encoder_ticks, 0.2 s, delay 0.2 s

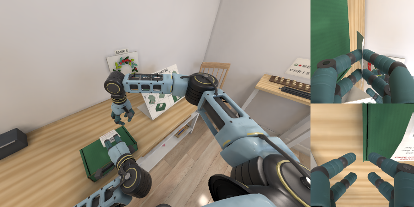R joints 96 25 -92 87 91 -87 -41, 522 -66 965, 10 2 -99, -22 98 0, 17, tips 18 -17 131, 19 17 131, -19 17 131, -19 -17 131. L joints 33 10 -79 121 -41 -112 -109, 430 14 953, 93 21 -31, 30 7 95, 0, tips 19 5 130, 19 -5 130, -19 -5 131, -19 5 131. Torso joints 661. Base. Camera 129 -40 1372, 68 -36 -64, -47 -88 0
3143,2332,1003,3037,3082,1057,1587,17,18,-17,131,19,17,131,-19,17,131,-19,-17,131,2424,2160,1152,3425,1579,776,812,0,19,5,130,19,-5,130,-19,-5,131,-19,5,131,661,0,0,2048

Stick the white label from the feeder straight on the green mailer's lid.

3143,2332,1003,3037,3082,1057,1587,17,18,-17,131,19,17,131,-19,17,131,-19,-17,131,2398,2164,1160,3409,1558,808,820,0,19,-12,120,19,21,112,-19,23,111,-19,-25,110,661,0,0,2048
